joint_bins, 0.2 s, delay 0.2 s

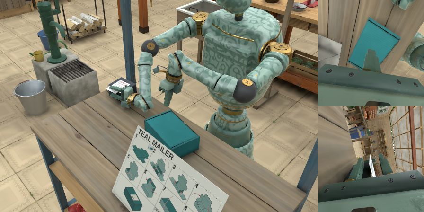R joints 86 17 -134 68 88 -145 110, 584 -364 77, 38 -92 3, 0 3 100, 40. L joints 95 17 -79 92 114 -113 32, 523 24 197, 20 -7 -98, -96 -19 -18, 0. Torso joints 309. Base. Camera 1201 858 1001, -48 -63 -61, -79 61 -1

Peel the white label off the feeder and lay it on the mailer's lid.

128 128 128 129 129 127 129 0 128 128 128 129 128 128 128 0 128 128 128 128
